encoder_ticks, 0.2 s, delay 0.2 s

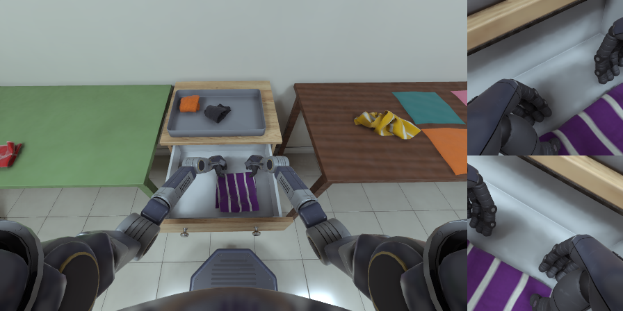R joints 15 23 -37 51 30 -38 3, 541 -81 695, -14 27 -95, 98 15 -10, 32, tips 15 23 124, 21 70 125, 4 70 125, -13 70 122, -27 72 109. L joints 15 26 -44 48 38 -34 7, 540 50 694, -15 -36 -92, -99 13 10, 31, tips 15 -23 124, 21 -70 125, 4 -70 125, -13 -70 122, -27 -73 109. Torso joints 641. Base. Head 0 56. Camera 105 0 1490, 56 0 -83, 0 -100 0
2216,2315,1626,2632,2395,1613,2088,32,15,23,124,21,70,125,4,70,125,-13,70,122,-27,72,109,2214,2340,1550,2597,2486,1656,2127,31,15,-23,124,21,-70,125,4,-70,125,-13,-70,122,-27,-73,109,641,0,0,2048,2047,2686

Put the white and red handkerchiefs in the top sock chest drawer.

2231,2284,1624,2626,2446,1753,1990,32,15,23,124,21,70,125,4,70,126,-13,70,122,-27,72,109,2233,2311,1543,2589,2571,1798,1991,31,15,-24,124,21,-70,125,4,-70,125,-12,-71,121,-27,-72,109,641,0,0,2048,2047,2686
